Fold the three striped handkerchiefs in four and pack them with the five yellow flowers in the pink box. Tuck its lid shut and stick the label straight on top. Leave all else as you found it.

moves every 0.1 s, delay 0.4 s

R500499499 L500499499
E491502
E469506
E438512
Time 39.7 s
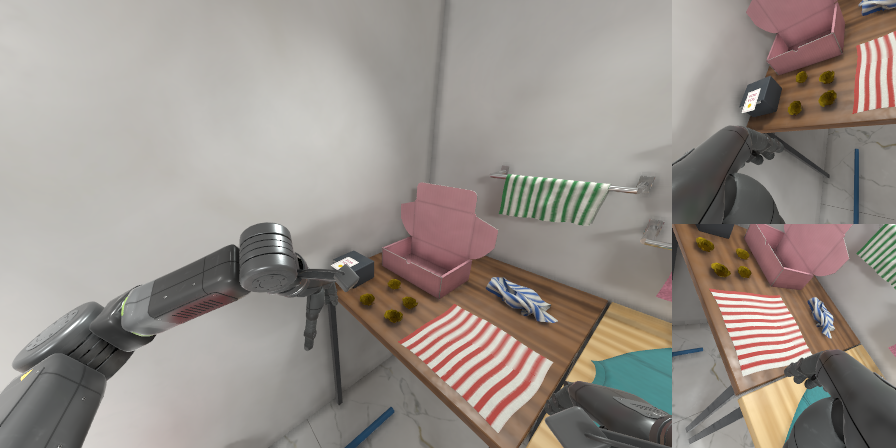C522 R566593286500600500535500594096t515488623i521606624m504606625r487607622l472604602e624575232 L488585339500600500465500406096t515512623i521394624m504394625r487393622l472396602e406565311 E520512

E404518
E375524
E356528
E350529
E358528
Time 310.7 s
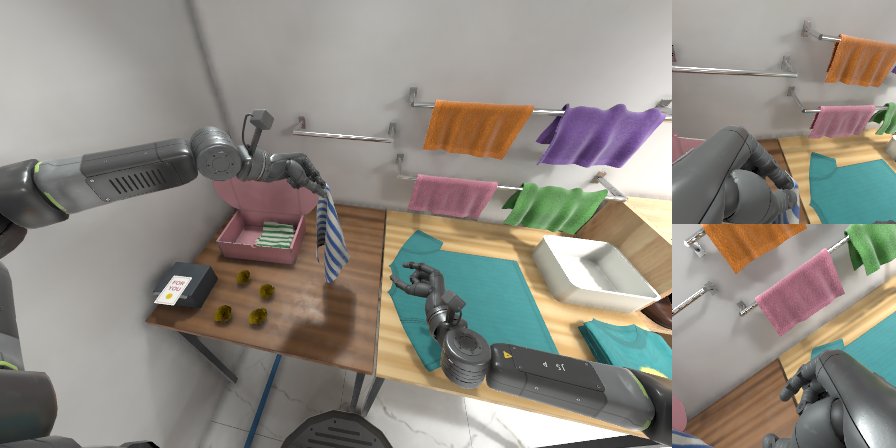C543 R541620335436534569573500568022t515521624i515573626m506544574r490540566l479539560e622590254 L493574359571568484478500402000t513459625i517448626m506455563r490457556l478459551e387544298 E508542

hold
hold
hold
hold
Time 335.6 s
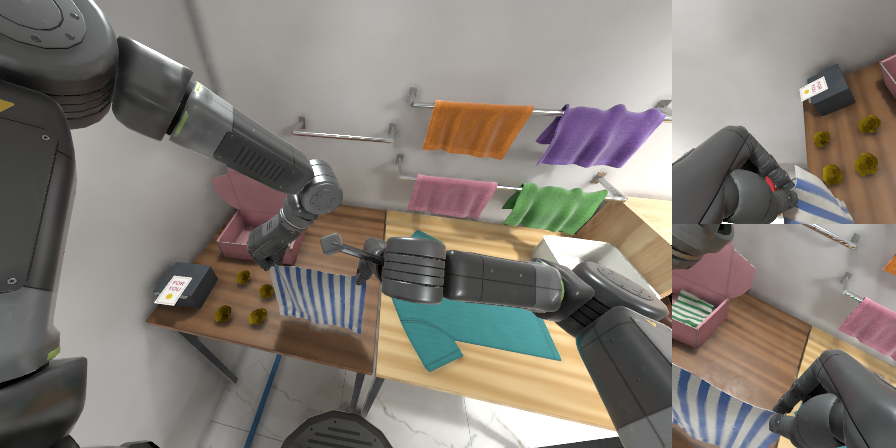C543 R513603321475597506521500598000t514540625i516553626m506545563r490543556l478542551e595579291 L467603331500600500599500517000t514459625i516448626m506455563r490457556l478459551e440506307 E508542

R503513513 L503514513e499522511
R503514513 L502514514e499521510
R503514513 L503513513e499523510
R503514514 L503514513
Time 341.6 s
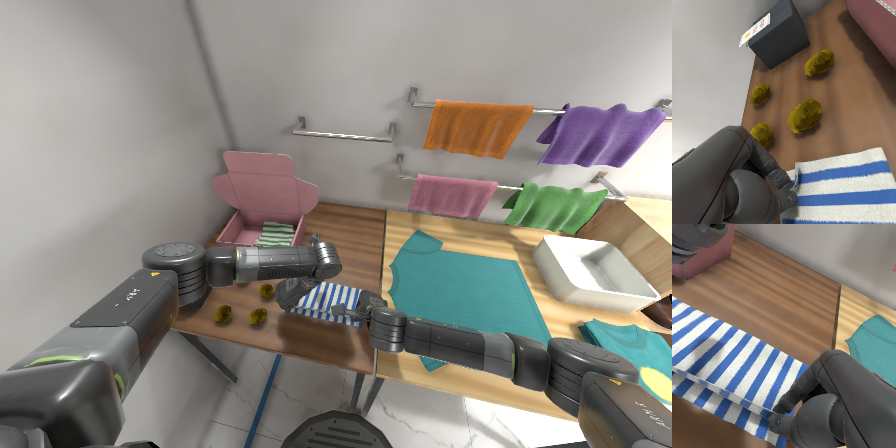C544 R515662327475597505521500598000t514540625i516552626m506545563r490543556l478542551e596604273 L468662338500600500599500517000t514459625i516448626m506455563r490457556l478459551e427588313 E508542

Rt501507497i501495498m500499503r500499502l500500501 L500498498t502495498i501504498m500501503r500502502l500500501
R500498498t501496499i500505500m500500507r500499504l501498505 L500497498t501505499i499494499m500500506r500501503l501501503
R500497498t501491499i498514501m500499510r500499506l501497506 L500497498t501511500i498489500m500501510r500501506l501502507
R500497498t501491499i498517501m500499508r500499505l501498506 L500497498501500501500t501512500i498489500r500501505e499504497
R500497498t500493500i499510499m500500505 L500497498t501508500i499493500
R500497498500501500500t500497500i500502498r500500502 Lm500500502r500500502l500500502
R500498498i500498499r500500502l500500502 L500498499r500500502
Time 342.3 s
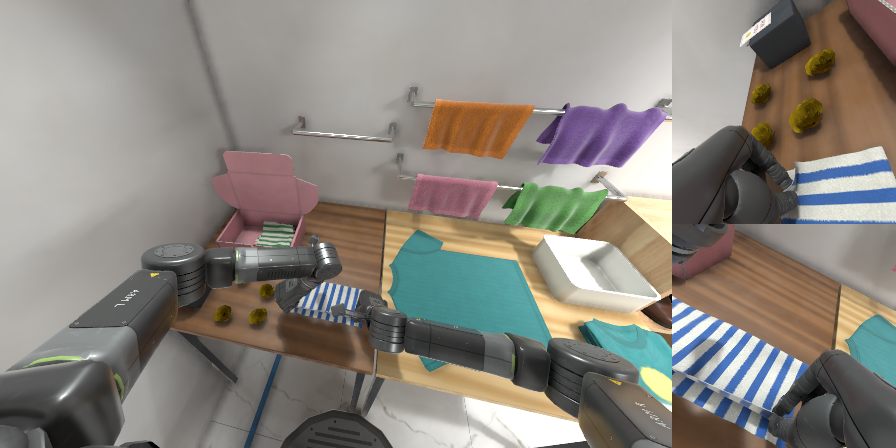C544 R515661327475597505521500598000t515537625i517552626m507544568r490542559l478540554e596604273 L468661337500600500599500517000t514461624i516445625m506456567r490458558l478459553e426588312 E508542

Rr500500502l500500501 L500498499r500500502l500500501
Rt500501500 Lr500500502
Rr500499501 Lt500499500
Lr500501501
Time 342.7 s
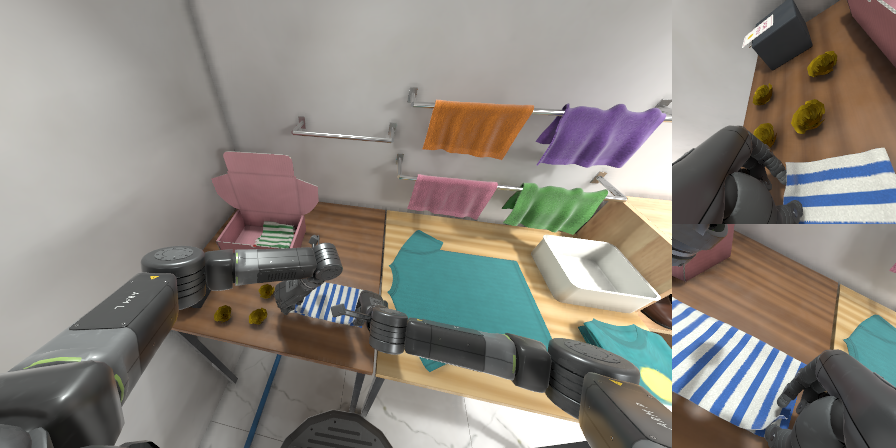C543 R515661326475597506522500598009t515529624i515564625m507544574r490541563l479539559e596604273 L468661337500600500599500517009t515471624i515437625m506456574r490459563l479461559e426589312 E508542

Rr500499501 Lr500501501
R499497496 L499497498500502500500t500507500i500493500
R499493492 L499493495500505500500t500509500i500491500
R499488490500499501500 L499488493500508500500
R500483490501499500500 L500484493499510500500
R504480492502498500500 L502482495499511500500
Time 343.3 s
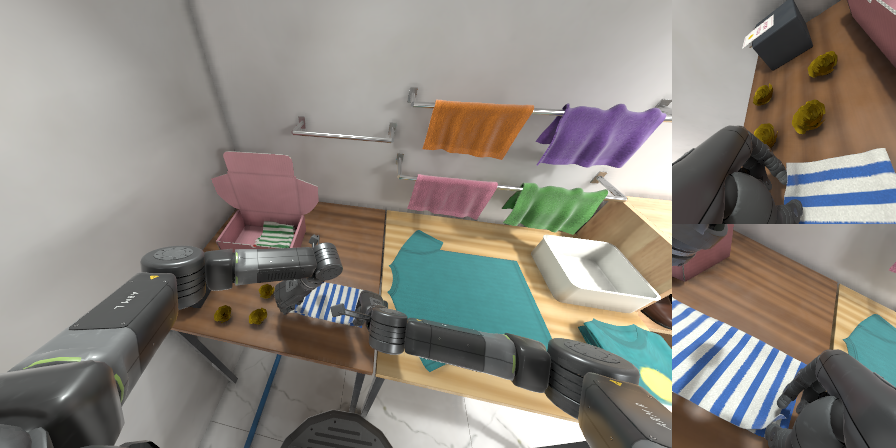C543 R515661326475597506522500598008t515530624i515564625m507544574r490540566l478539559e596605273 L468661337500600500599500517008t516470624i515436625m506456575r490460566l478461559e426589312 E508542

R510478494503497500500 L506480498500511500500
R518478495503496500500 L509481501500510500500
R523478495504496499500e526482492 L512483502500509500500e507484509
R525480495504496499500e526481490 L513488502500508500500e509483510
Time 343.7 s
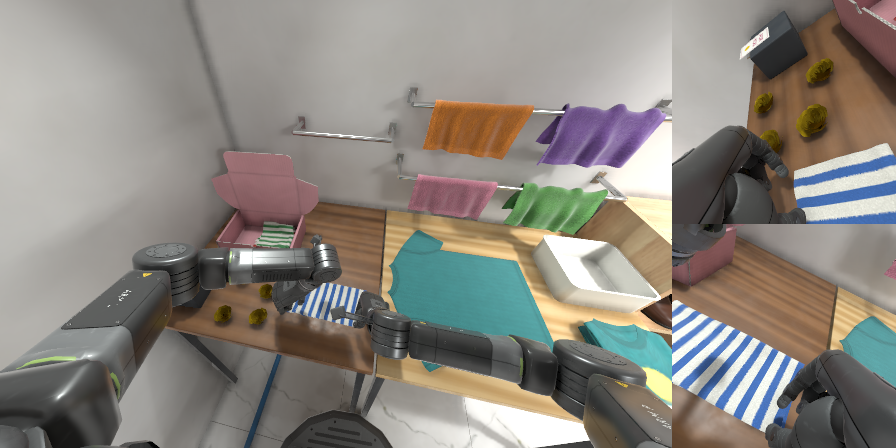C543 R515656323475597506521499598008t515530624i515564625m507544574r490540566l478539559e598604272 L467656335500600500600500506021t515478624i515428625m506456575r490460566l478461559e424588312 E508542

R524483495504496499500e525483488 L513492502500506500500
R523485495504496499500e523484486 L512496502500504500500
R523486496504496498500 L511497502500503500500e511495504
R524486497504496498500 L511498503500503500500e512492505
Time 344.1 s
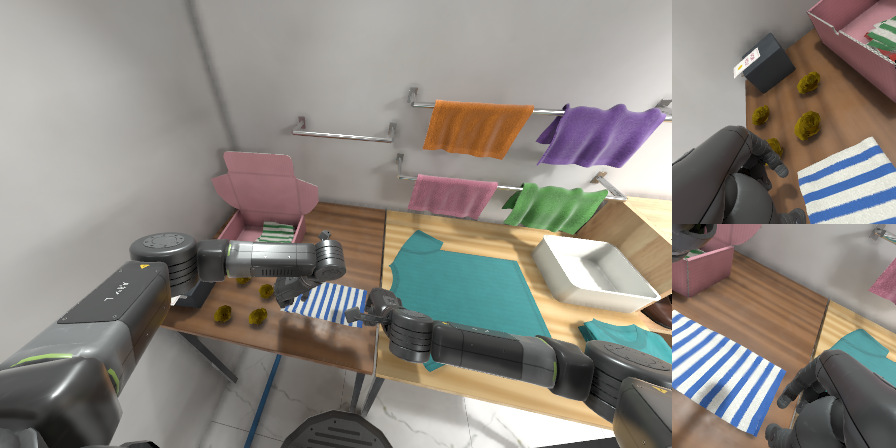C543 R522648321475596509516494599008t515530624i515564625m507544574r490540566l478539559e605599270 L471649335500600500600500492021t515479624i515427625m506456575r490460566l478461559e424583314 E508542

R524486498504497498500 L512497503500503500500e513490506
R525487498504497498500 L512498503500503500500e512493505
R526487499504497498500 L512498503500503499500
R526488500503496498500 L511498504500503500500
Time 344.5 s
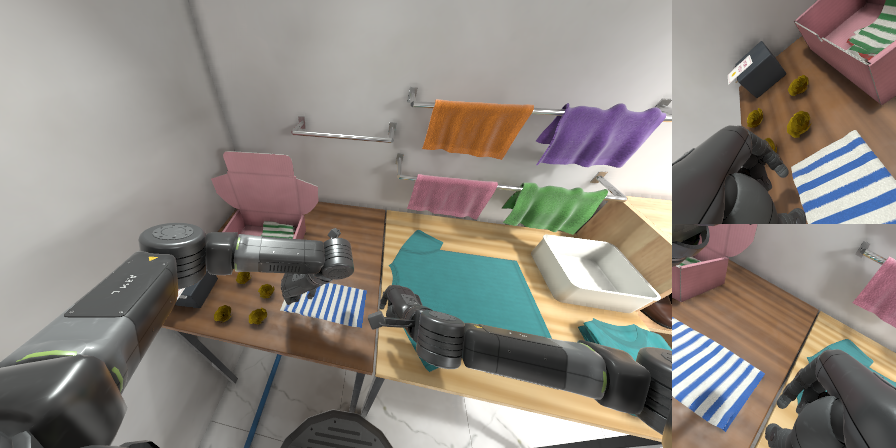C543 R531642320476596513510489599008t515530624i515564625m507544574r490540566l478539559e614593264 L476648336500600500599500486021t515479624i515427625m506456575r490460566l478461559e428580316 E508542

R527489500503496498500 L512498504500503500500
R527490500504496498500 L512498504500503500500
R528491501504497498500 L513499504
R528492502504497498500 L512499505500502500500
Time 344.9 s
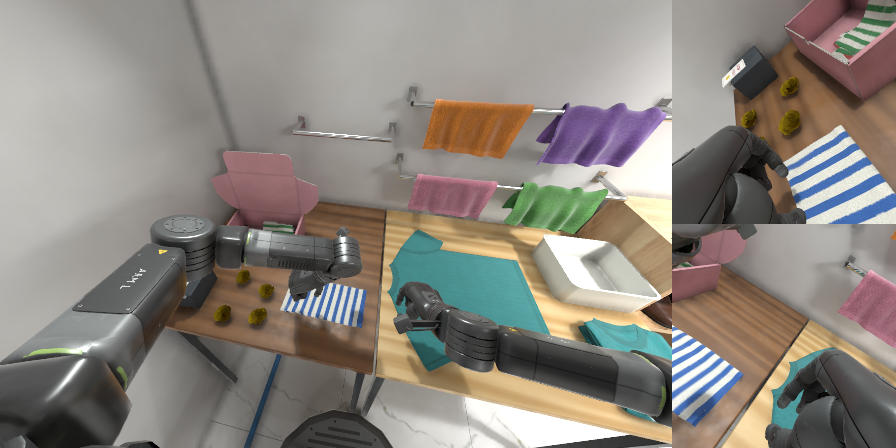C544 R541637320478596517505483598008t515530624i515564625m507544574r490540566l478539559e622585257 L481647338500600500598500482021t515479624i515427625m506456575r490460566l478461559e433577318 E508542

R528494502504497498500 L512499505500503500500
R525495501503497498500 L510499504
R519497501502497499500 L508499503501502499500
R512497501502498499500 L505499502
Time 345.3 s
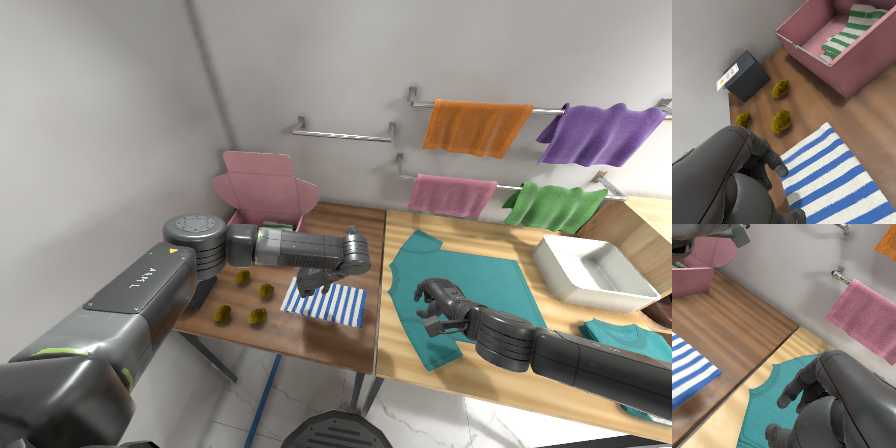C543 R552633320480596521500479598008t515530624i515564625m507544574r490540566l478539559e629578248 L486647340500600499598500479021t515479624i515427625m506456575r490460566l478461559e438577319 E508542

hold
hold
R499499499
hold
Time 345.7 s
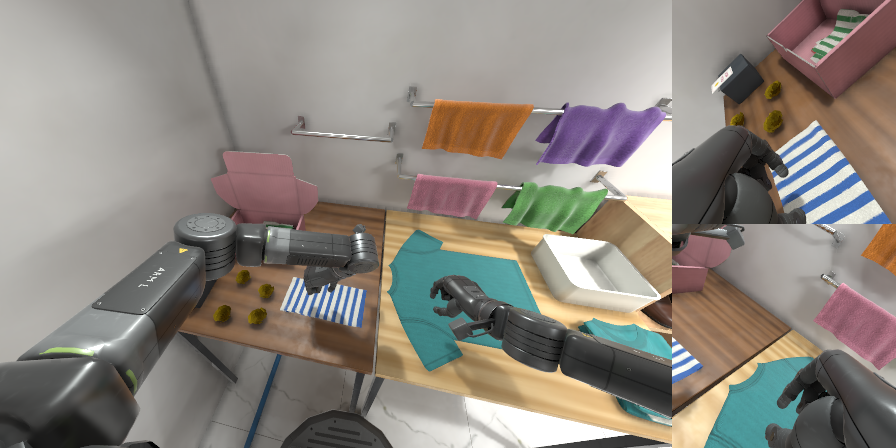C543 R562632321481595524495475597008t515530624i515564625m507544574r490540566l478539559e633572240 L490647342500600500597500476021t515479624i515427625m506456575r490460566l478461559e442577319 E508542

hold
hold
R498499500
L498499500
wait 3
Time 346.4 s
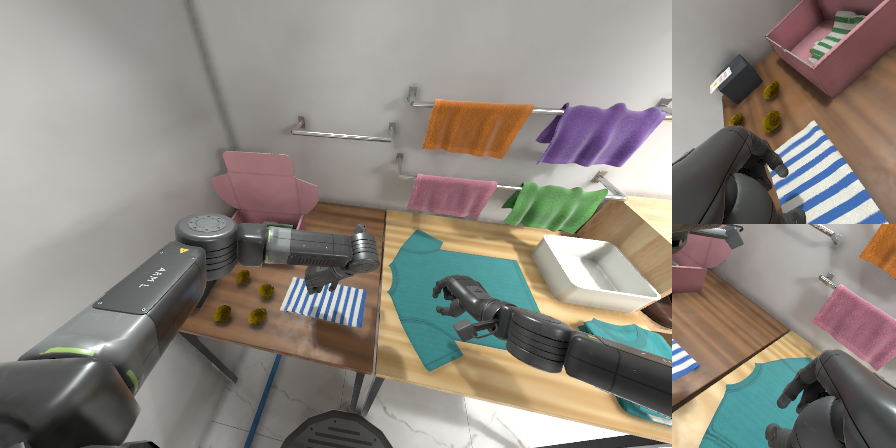C543 R563632321481595525495474596008t515530624i515564625m507544574r490540566l478539559e633572239 L490647342500600500597500476021t515479624i515427625m506456575r490460566l478461559e442577319 E508542

L499502499
L500506499
L501510499
L501513500
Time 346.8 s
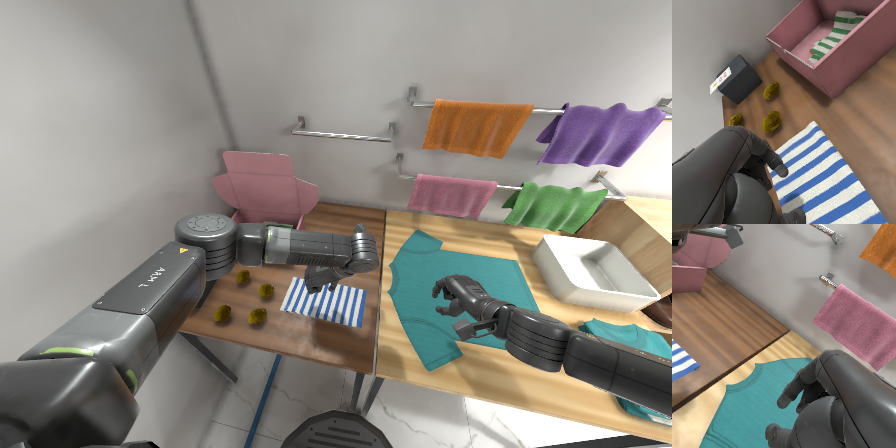C543 R563632321481595524495474596008t515530624i515564625m507544574r490540566l478539559e633572239 L490647342500600500597500476021t515479624i515427625m506456575r490460566l478461559e442577319 E508542

L501515500
L500516500500499500500
L500516499e507506498
L500516499
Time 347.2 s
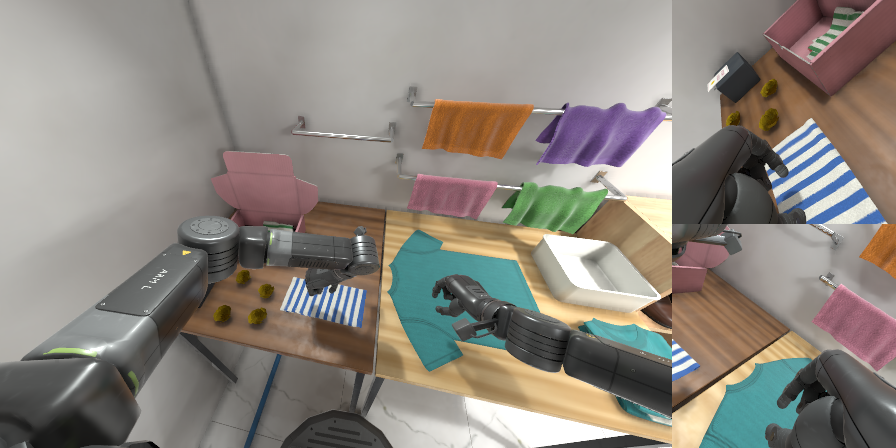C543 R563632321481595525495474596008t515530624i515564625m507544574r490540566l478539559e633572239 L490650342500600500597500476021t515479624i515427625m506456575r490460566l478461559e443578319 E508542

L500514499
L499514499
L499512499
L499509500
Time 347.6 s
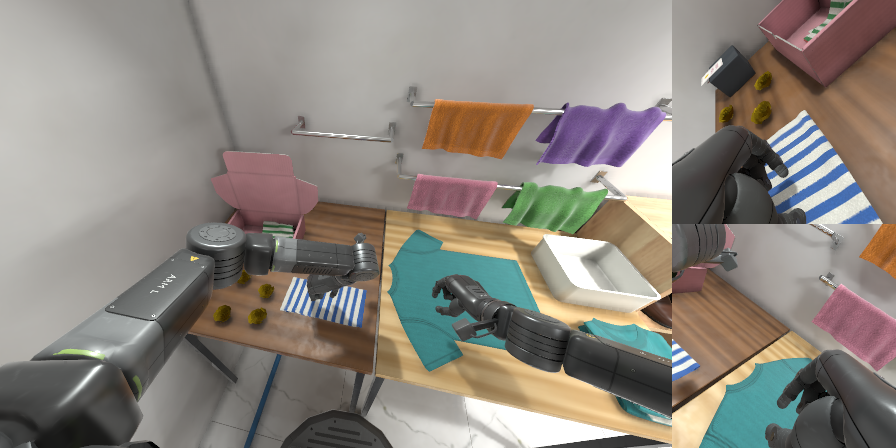C543 R562632321481595525495474596008t515530624i515564625m507544574r490540566l478539559e633572239 L491657342500600500597500477021t515479624i515427625m506456575r490460566l478461559e445581318 E508542

hold
R499499499
hold
hold
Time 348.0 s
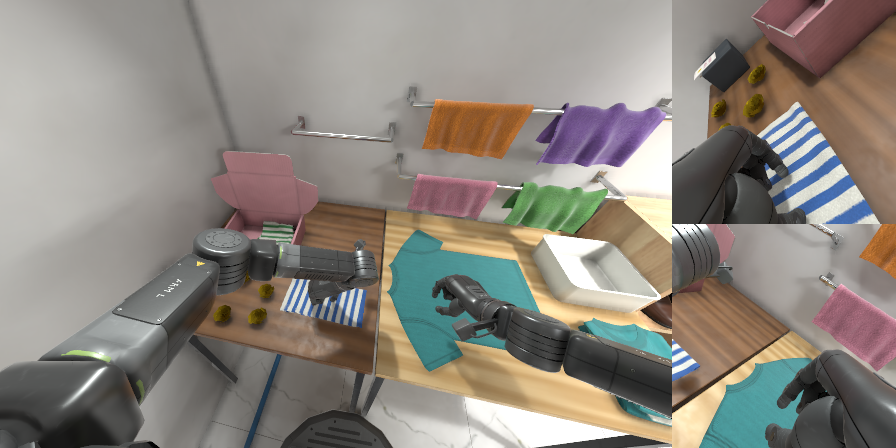C543 R562632321481595525495474596008t515530624i515564625m507544574r490540566l478539559e633572239 L491662342500600500597500477021t515479624i515427625m506456575r490460566l478461559e447584317 E508542

L499500499
L499502499
L499504499
L499504499
L499504499
L499505499
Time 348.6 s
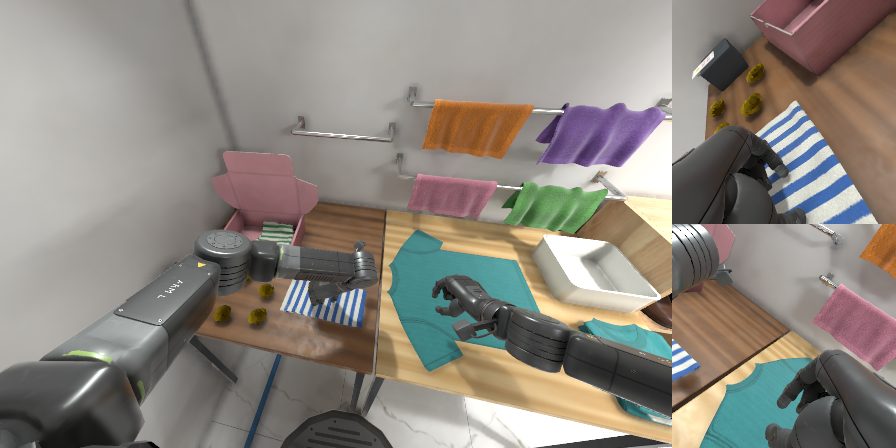C543 R562632321481595525495474596008t515530624i515564625m507544574r490540566l478539559e633572239 L491663342500600500597500477021t515479624i515427625m506456575r490460566l478461559e447585316 E508542

hold
L499504499
Lt500501501
Li500501501
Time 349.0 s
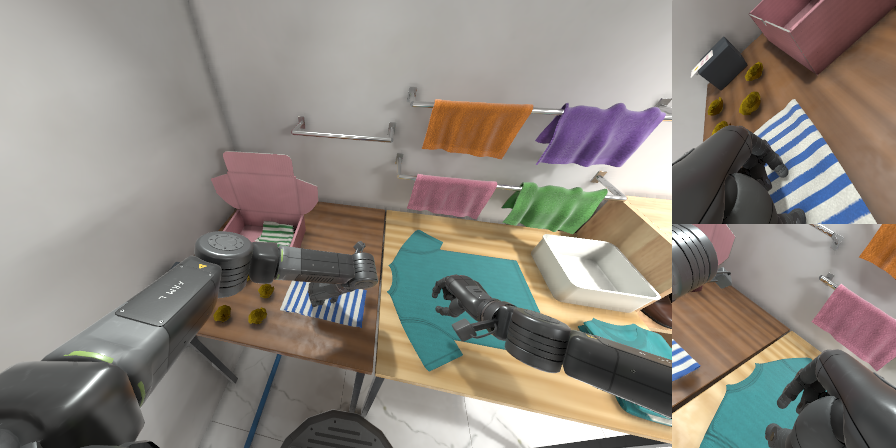C543 R562632321481595525495474596008t515530624i515564625m507544574r490540566l478539559e633572239 L491664342500600500597500477021t515479624i515427625m506456575r490460566l478461559e447585316 E508542

hold
L499504499
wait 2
Lt500494500i500507500
L499504499
Li500508499
Lt500494499i501509499
L499503498t500494500
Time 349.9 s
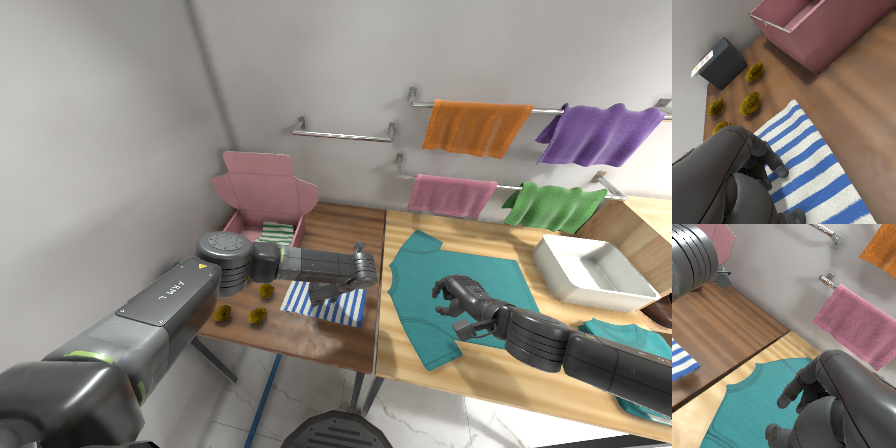C543 R562632321481595525495474596008t515530624i515564625m507544574r490540566l478539559e633572239 L491664343500600500597500477021t515478625i515428626m506456574r490460566l478461559e447585316 E508542

Li501505500
L499503499t500495500i500505500
L498504499t500494499i500505500
L498504499t500493499i500505500
